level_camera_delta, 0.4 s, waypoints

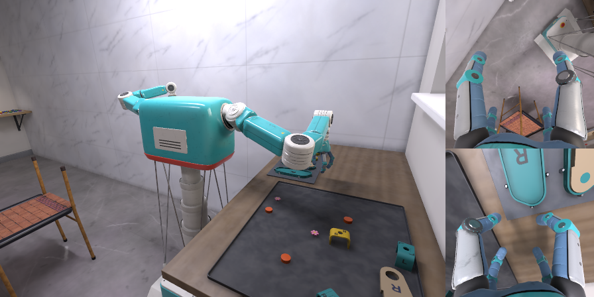R 401 429 939, 1 100 0, 100 -1 0, 76, tips 0 -47 123, 43 0 123, 0 42 123, -43 0 123. L -344 321 1574, 0 100 0, 87 0 -50, 126, tips 0 73 123, 73 0 123, 0 -73 123, -73 0 123. Base. Camera 509, -2 33 94, 100 5 0

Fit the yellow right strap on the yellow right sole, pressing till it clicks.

R488500350500521501507t500499500i505500500m500506500r495500500 L500500500500500500500 B500500500
